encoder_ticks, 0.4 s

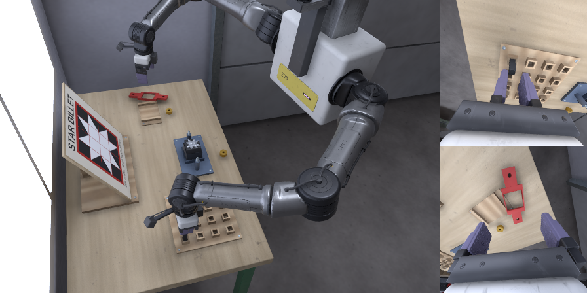R joints 113 72 -125 105 93 -75 67, 466 -451 139, 0 0 -100, -60 -80 0, 94. L joints 87 32 -100 75 91 -79 28, 629 215 97, 0 0 -100, -25 -97 0, 23. Torso joints 336. Camera 862 683 1034, -38 -55 -75, -86 51 7
3330,2868,627,3238,3110,1189,2809,94,3042,2415,912,2898,3085,1154,2365,23,336

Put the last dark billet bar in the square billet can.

3330,2869,627,3238,3110,1188,2809,94,3032,2413,910,2887,3076,1163,2357,23,336
